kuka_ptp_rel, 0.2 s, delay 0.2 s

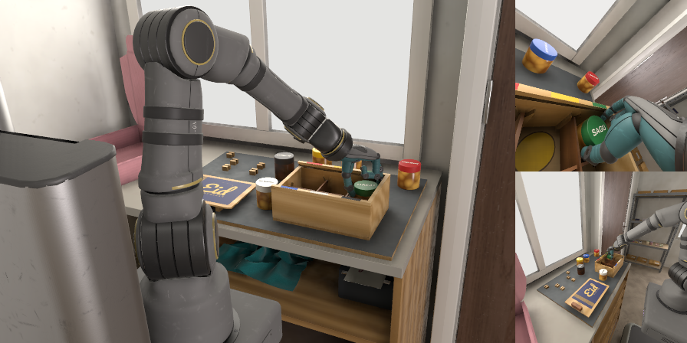R joints -30 8 -43 123 -62 22 89, 479 -152 68, 11 -12 -99, 68 -72 16, 32, tips 13 9 104, 13 69 105, 5 38 53. Torso joints 471. Base. Camera -398 -376 500, 81 43 -40, 45 -89 -6

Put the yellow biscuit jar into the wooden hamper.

PTP_REL {A1 0.27, A2 -3.11, A3 1.15, A4 -1.90, A5 4.28, A6 3.79, A7 -6.18}
GRIP(32.9)
SET_middle({middle_x 0.0, middle_y 0.0, middle_z 1.3})
